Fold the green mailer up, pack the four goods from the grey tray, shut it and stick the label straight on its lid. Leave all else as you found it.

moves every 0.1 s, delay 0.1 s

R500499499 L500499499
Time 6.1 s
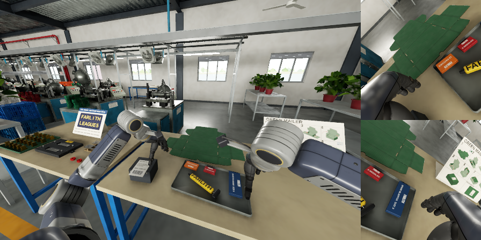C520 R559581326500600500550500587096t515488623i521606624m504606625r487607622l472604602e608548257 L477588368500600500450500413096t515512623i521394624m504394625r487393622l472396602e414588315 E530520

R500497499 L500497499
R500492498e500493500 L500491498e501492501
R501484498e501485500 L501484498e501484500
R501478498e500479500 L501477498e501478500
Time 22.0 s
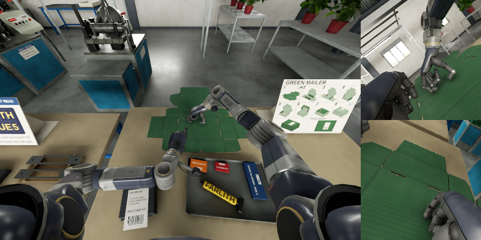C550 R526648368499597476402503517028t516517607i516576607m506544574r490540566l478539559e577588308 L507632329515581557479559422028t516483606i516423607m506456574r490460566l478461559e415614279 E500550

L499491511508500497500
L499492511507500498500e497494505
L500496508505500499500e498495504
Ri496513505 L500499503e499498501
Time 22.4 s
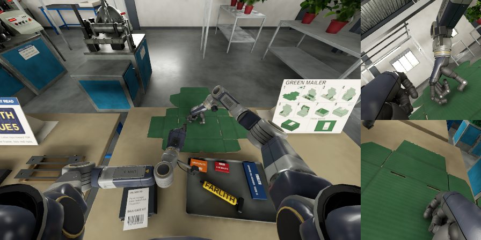C550 R526648368498597476402503517028t516517607i516577607m506544574r490540566l478539559e577588308 L507628334517573566481568429028t516483606i516423607m506456574r490460566l478461559e414612280 E500550

Le499500500
hold
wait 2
L500502502
hold
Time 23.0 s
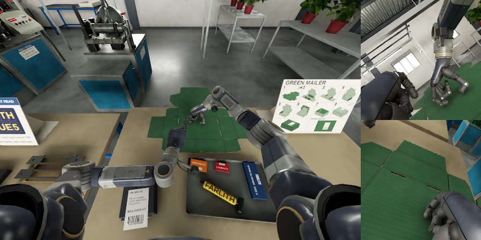C550 R526648368498597476402502517028t516517607i516577607m506544574r490540566l478539559e577588308 L507628334518573566481569430028t516483606i516423607m506456574r490460566l478461559e413612280 E500550

hold
Ri496514505
L500501501
hold
L500500505
Rt496498500 L500499512
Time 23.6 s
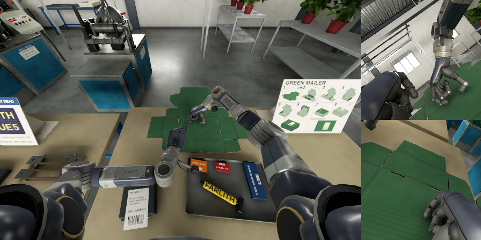C550 R526648368498597477402502517028t516517607i516577607m506544574r490540566l478539559e577588308 L507628334518573566481569430028t516483606i516423607m506456574r490460566l478461559e414612280 E500550

L500499517501500500500
L499500518
Ri497515504 L499500519t501499500i500501500
L499501520t501496499i501504499m500500498r500500499l501500499
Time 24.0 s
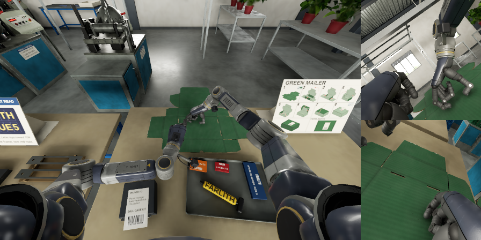C550 R526648368498597476402502517028t516517607i516577607m506544574r490540566l478539559e577588308 L507628341517572567481569431028t516483606i516423607m506456574r490460566l478461559e414611281 E500550

L499504522t501495500i501505500m499500500r500500501l501500500
R500514498 L499507525499500500500t500497500i500502500m500500501e501495508
Rt496497500 L499512525498500500500t500497500i500503500m500500499r500500499e502495509
L499516523498500500500t500500501i500503501m501500500r500499500
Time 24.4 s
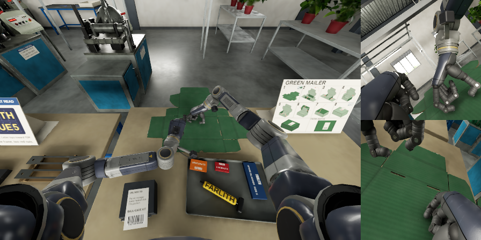C550 R526648368498597476402503517028t516517607i516577607m506544574r490540566l478539559e577588308 L507630351517573566481569430022t516478606i517427607m506456574r490460566l479461559e414610284 E500550

L499520520497500500500t501493500i500504501r500499500
L499522517496500501500t501497500i501504501m500500501r500500501
L499518512496500501500t501497500i501505500
L499509505t500499500
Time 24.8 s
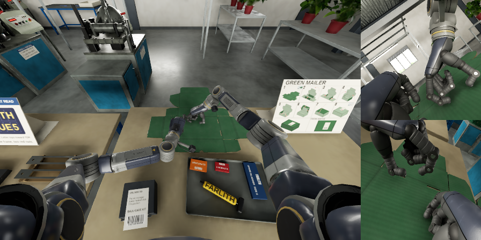C550 R526648368498597476402503517028t516517607i516577607m506544574r490540566l478539559e577588308 L506639359516577562480564426014t517474606i518432608m506456574r490460566l479461559e417609286 E500550

Rt496496500 L500495494t500501499i500502499r500500499
L500480482499500500500t500501500i500499500e494495501
R500502498t500506500i500499502e503497501 L500471473496500501500e493491503
R500479498t501509500i500496501 L500470470491500503500e496491507
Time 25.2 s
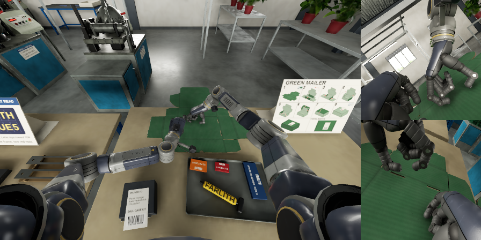C550 R526648368499597476402503517029t515516607i516578607m506544574r490540566l478539559e578588308 L506634354517577561480563425014t517474606i518434607m506456574r490460566l479461559e416609286 E500550

R499456498t502506500i500497500 L498471472485500505500e501488513
R500442498t501502499i501493497m500500498r500500499l501500499 L496470474479501507500t500499500e504481521
R504443494501502500500t501510496i503486494m500500497r500500497l501500497 L486477474478505509500
R510447491502504500500t500500499i500495500m500500501r500501500l500500501 L469489476483510511500
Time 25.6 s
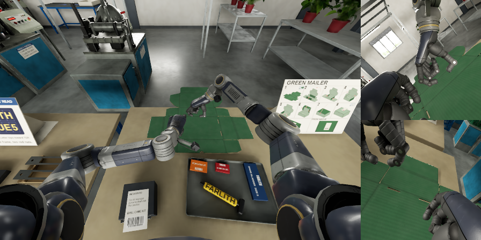C550 R526629367500597476402504517019t516524607i517572607m506544573r490540566l479539559e583581307 L505622341511591540475541412014t517474607i518433608m506456574r490460566l479461559e415603290 E500550

R520462485504509499500i500498502m500500502r500500501l500500501 L456500480488513511500
R532482476507515499500t500496501i499501502m500500502e550507465 L452506482491514510500e450472471
R541498469509519500500t500498501i500500501e555516450 L460506485493512508500
R545504466510521501500t500501500i500498499e549521440 L479503491496507504500
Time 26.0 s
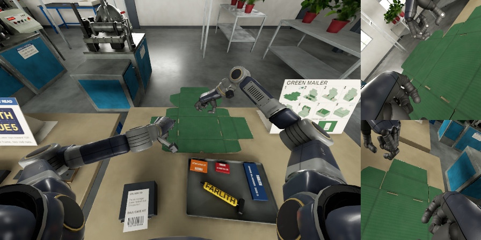C550 R538617359498599485406503534016t517524606i517567607m506543574r490540566l479539559e600579299 L487622332502597523453521414014t517473607i518433608m506456574r490460566l479461559e399592284 E500550

R545506466510521500500t501507498i501493497m500500497r500501498l500500498e539523435
R545507466510521500500t500501500i500499500m500500499r500501500l500500501e530523431 L500501500500500501500
R544508466510521500500t500500501i499503501m500500501r500500501l500500501e520523428
R544507466510522500500e509524425
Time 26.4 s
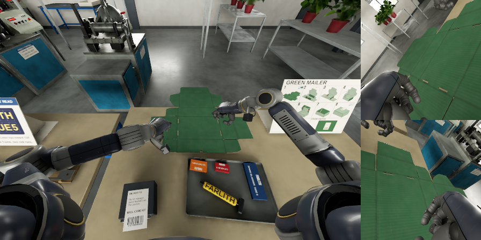C550 R559620344495600504425493565012t517527606i518565607m506543573r490541566l478539560e619592262 L483623331500598521450518415014t517473607i518433608m506456574r490460566l479461559e393588280 E500550

R545506465510522499500e498525424
R545507465510521499500e487525425
R537506472508518499500e481521438
R520503485504510499500e488510469
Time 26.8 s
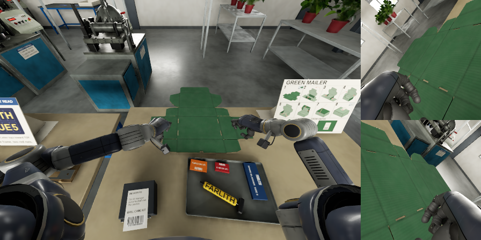C550 R576622332498598519446483582014t517526607i517568607m506543574r490540566l478539560e617600237 L483623331500598521450518415014t517473607i518433608m506456574r490460566l479461559e393588281 E500550

hold
hold
hold
L500499498
